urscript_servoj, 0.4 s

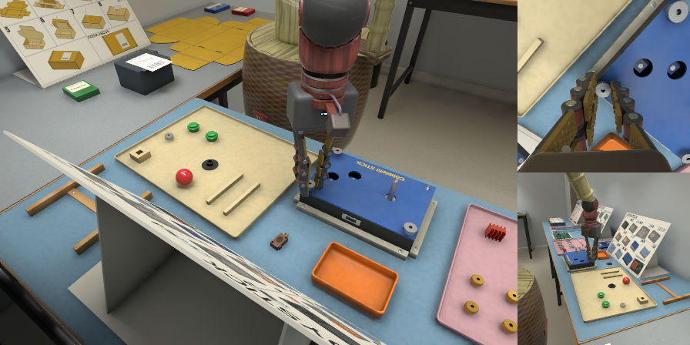R joints -43 11 37 96 0 35 168, 409 352 62, 1 0 -100, -82 57 -1, 17. Torso joints 247. Camera 764 599 457, -51 -55 -66, -72 69 -1
servoj([-0.7495, 0.1944, 0.6482, 1.6833, -0.0074, 0.6071, 2.9275])
rq_move(222)
set_torso([0.247])

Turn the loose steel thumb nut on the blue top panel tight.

servoj([-0.7479, 0.1937, 0.6479, 1.6843, -0.0063, 0.6082, 2.8526])
rq_move(193)
